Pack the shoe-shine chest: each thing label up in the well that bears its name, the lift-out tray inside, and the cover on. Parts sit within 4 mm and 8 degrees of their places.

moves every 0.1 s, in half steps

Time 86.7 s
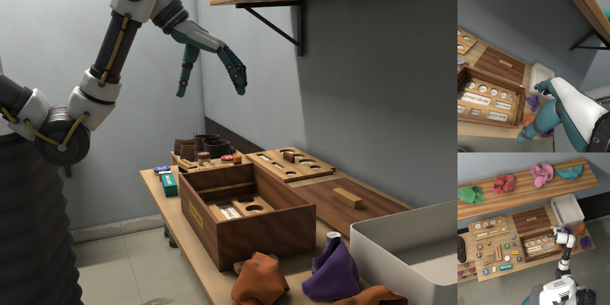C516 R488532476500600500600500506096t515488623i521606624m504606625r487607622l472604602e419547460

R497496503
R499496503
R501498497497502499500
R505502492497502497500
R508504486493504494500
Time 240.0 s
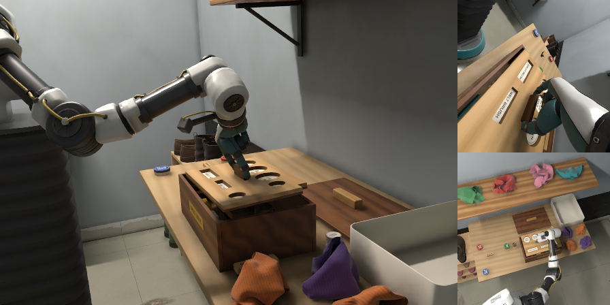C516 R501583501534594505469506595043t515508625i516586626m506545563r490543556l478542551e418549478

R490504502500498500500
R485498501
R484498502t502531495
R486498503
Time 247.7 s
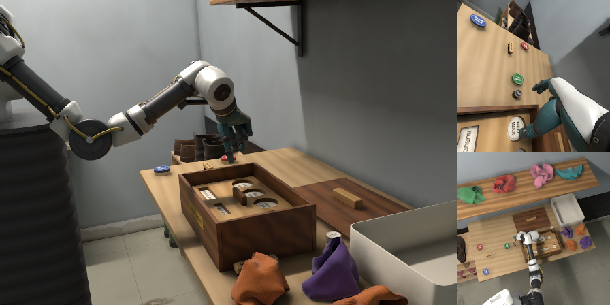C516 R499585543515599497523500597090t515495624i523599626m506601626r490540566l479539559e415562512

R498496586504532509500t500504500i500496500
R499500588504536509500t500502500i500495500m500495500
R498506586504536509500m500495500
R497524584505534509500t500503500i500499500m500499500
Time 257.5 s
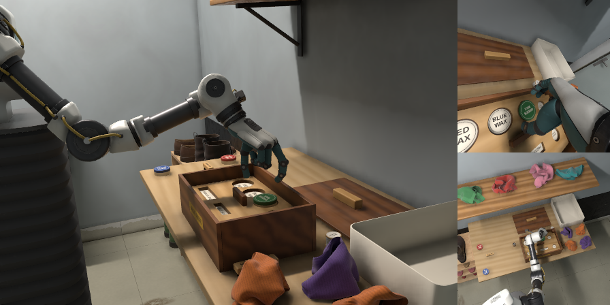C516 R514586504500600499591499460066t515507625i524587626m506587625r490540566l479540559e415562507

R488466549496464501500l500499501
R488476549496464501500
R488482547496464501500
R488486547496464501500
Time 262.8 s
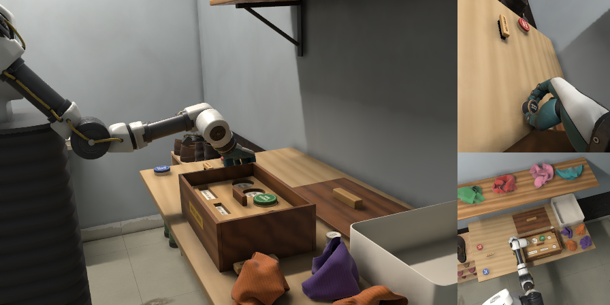C516 R502613562519598491543500591025t515526624i524566625m506567625r490540563l479539557e408565528

R497454499r500500497l500500498
R499440496r500500497l500500498
R500424494
R502410489500502500500r500501497l500501498
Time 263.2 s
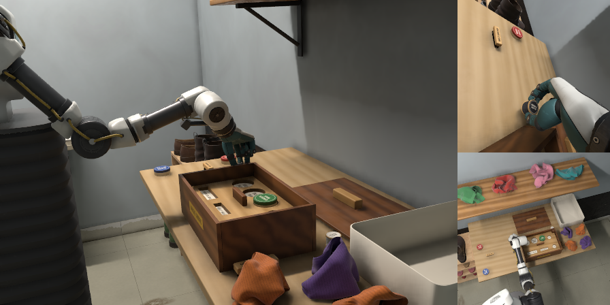C516 R503602561519598491543500591025t515526624i524566625m506566625r490540560l479540554e409564528

R502404478
R505402468
R507408457500502500500r500501498l500501498
R509416443500504500500
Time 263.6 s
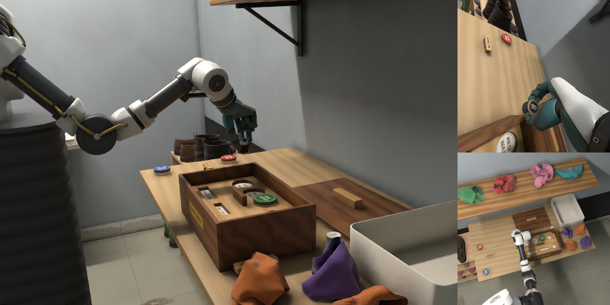C516 R504580552519598491544499590025t515526624i524566625m506566625r490541557l478541552e414561524

R511430432
R515444420501504502500r499502499
R516460411
R516474406500504500500
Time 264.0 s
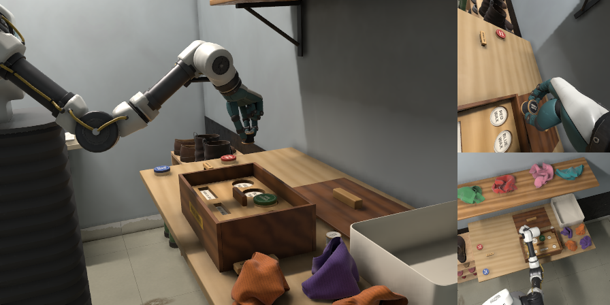C516 R508570534518598491547500588025t515526624i524566625m506566625r490543556l478541551e420557509

R517486404500506500500
R518494406500506500500
R519496401
R517502404500504500500
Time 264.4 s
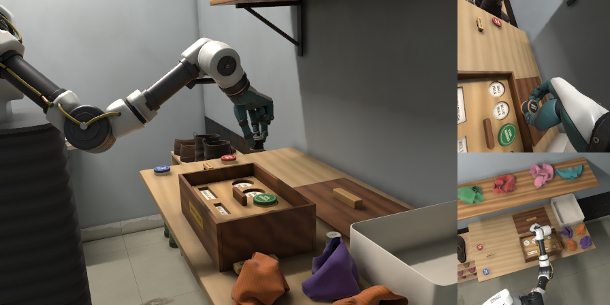C516 R512569515518598490549500587025t515526624i524566625m506566625r490543556l478541551e421552492

R517508404500506500500
R517518404500506500500
R515532413499504498500
R513546420499504498500
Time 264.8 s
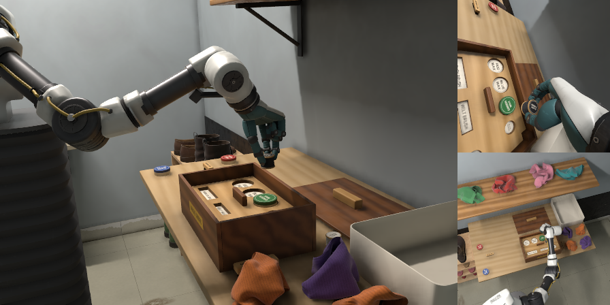C516 R517575492518598490553499585025t515526624i524566625m506566625r490543556l478541551e421547480

R510560434
R508572452498502501500
R503570473
R500560487499502498500
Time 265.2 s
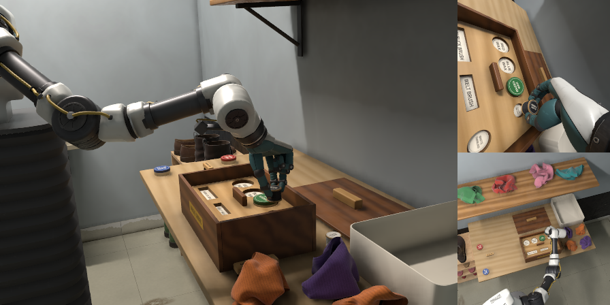C516 R519591482517598489554500584025t515526624i524566625m506566625r490543556l478541551e421546479

R497540497
R496516501
hold
hold
hold
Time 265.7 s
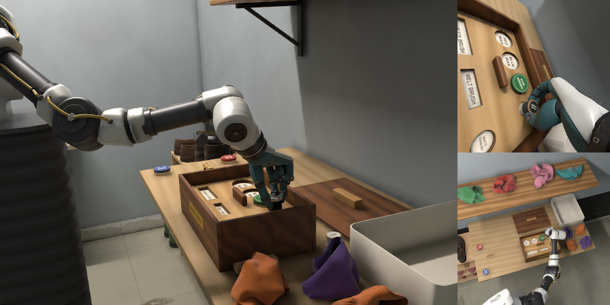C516 R519595482517598489555500584025t515526624i524566625m506566625r490543556l478541551e421547480

R498496501501500504500
R498496501502500506500
R496498501
R496502501501500502500
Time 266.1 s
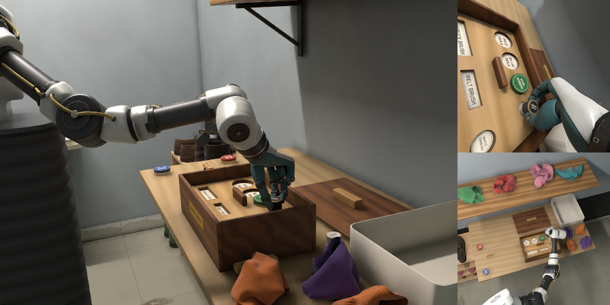C516 R519596482515598490555500584025t515526624i524566625m506566625r490543556l478541551e423545481

R496506501
R496508501
R496510501
R496506501
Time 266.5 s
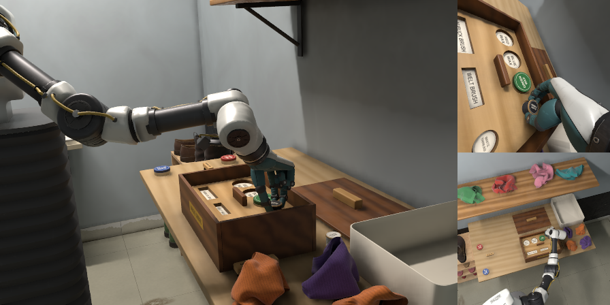C516 R519598482514599490555500584025t515526624i524566625m506566625r490543556l478541551e423545482

R496502501
R496498501
hold
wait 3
Rt500507499i500497499m500497499
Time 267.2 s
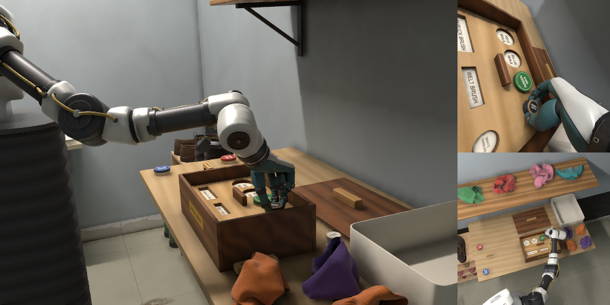C516 R519599482514599490555500584025t515526624i524566625m506566625r490543556l478541551e423545482

Rt501500500i500499500m500499500
Rt500498500i500502500m500502500
Rt500496500i500505500m500504500
Rt500494500i500508500m500508500r500499502l500499502
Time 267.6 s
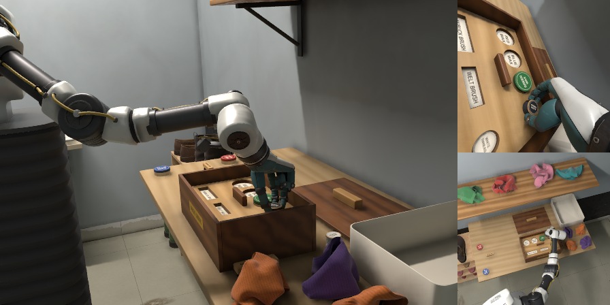C516 R519599482514599490555500584030t515524624i524568626m507568626r490543556l478541551e423545482

Rm500506500r501497503l500499504
Rt500498500i500503500r500498506l500499503
Rr500499504l501499505
R496488501l501499504
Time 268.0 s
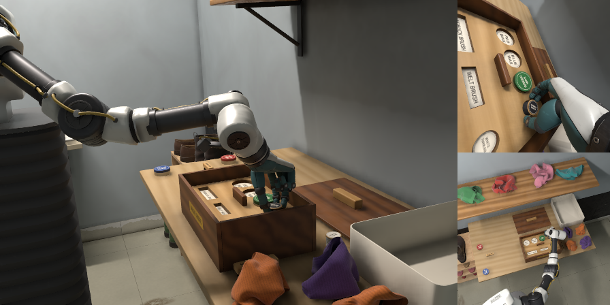C516 R519599482514599490555500584040t515519624i524574626m507574626r490540561l478540555e423545482

R496476500r500500502l501499504
R493462494502504499500r500500502
R490452485503510501500r500500502
R484452470501518504500r500500502
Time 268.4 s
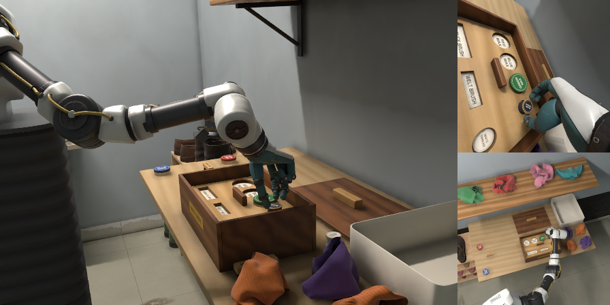C516 R518592480514599491558500582039t515520624i524574626m507574626r490540564l479539559e421545479

R480460458505526507500r500500502
R478470448507532506500r500500502
R477480445507534506500
R475488443507534506500
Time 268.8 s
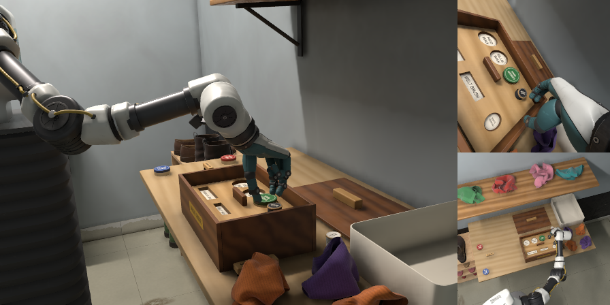C516 R514586469507599492574500567039t515520624i524574626m507574626r490540566l479539559e416544469

R475494443507534506500
R477496445508532505500
R478496446508532504500
R478496453505530502500
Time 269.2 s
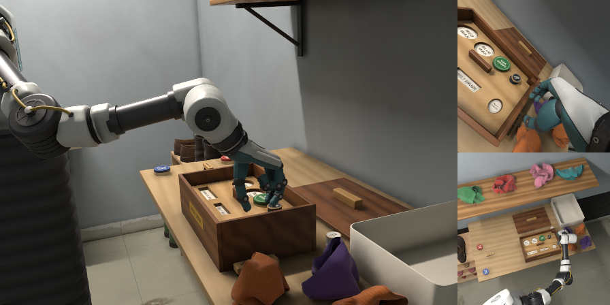C516 R509586457502600497589500546039t515520624i524574626m507574626r490540566l479539559e409542459

R482496462505524502500
R486494475505514502500
R492496490501506502500
hold
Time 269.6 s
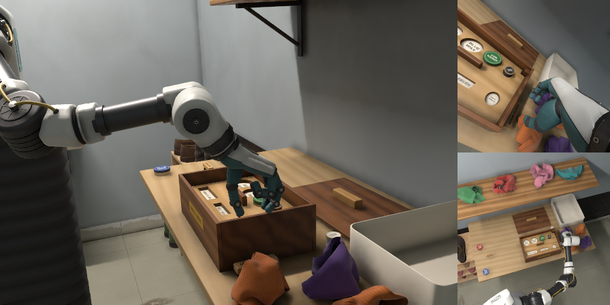C516 R506586451500600500594500535039t515520624i524574626m507574626r490540566l479539559e405540454

hold
R498496501
hold
hold
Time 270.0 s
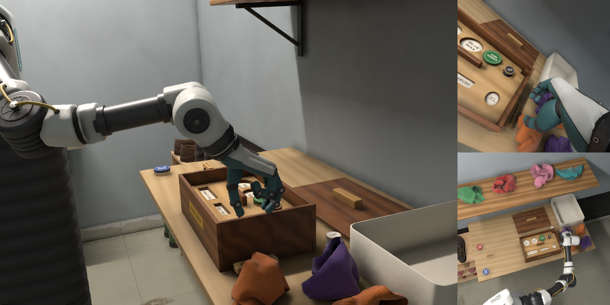C516 R506586451499600500594501535039t515520624i524574626m507574626r490540566l479539559e405540454

R496504501t500488500i500512500m500511500
R496510501t500476500i500524500m500523500
R496514501501500497500t500471499i500530499m500529500
R497514503m500522499
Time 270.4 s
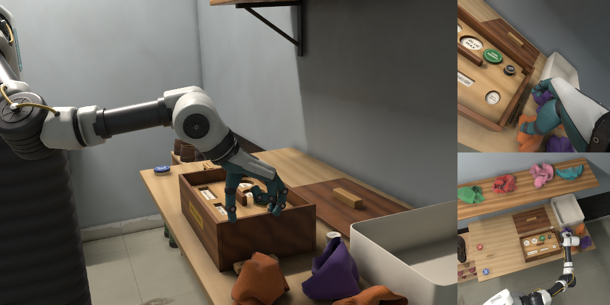C516 R506588451500600500594500535082t515499625i524597626m507595626r490540566l479539559e405541455

R496512501t500489498
R498512501
R498512501
R497512503
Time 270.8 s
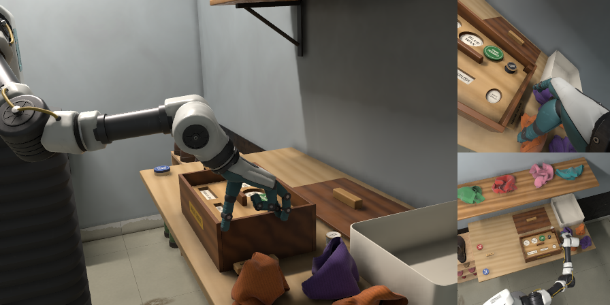C516 R506592451501600500594499535096t515488623i524604625m507606625r490540566l479539559e405542456

R497512503
R498514501
R498514501
R497512503
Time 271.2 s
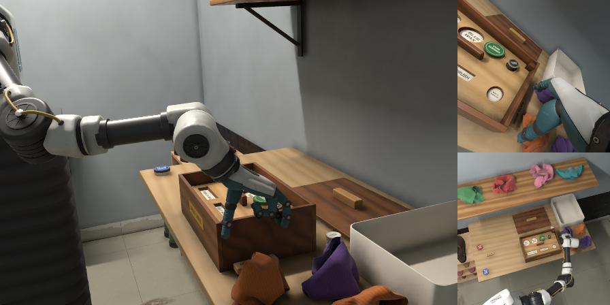C516 R506596451501600500594499535096t515488623i524604625m507606625r490540566l479539559e406544458

R497512503
R496514501
R498512501
R499510503
